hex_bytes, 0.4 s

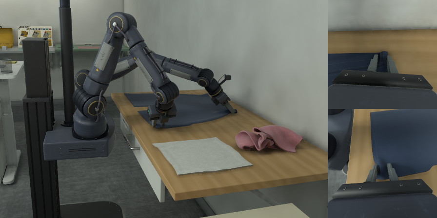R -10 467 1370, -14 77 63, 95 -7 30, 30. L 349 466 1612, 65 74 17, 20 6 -98, 26. Base. Camera 1354, 1 28 96, 100 -3 0

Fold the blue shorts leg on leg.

7FE7FB8048028077FDC57800800800806806806CE6800800800
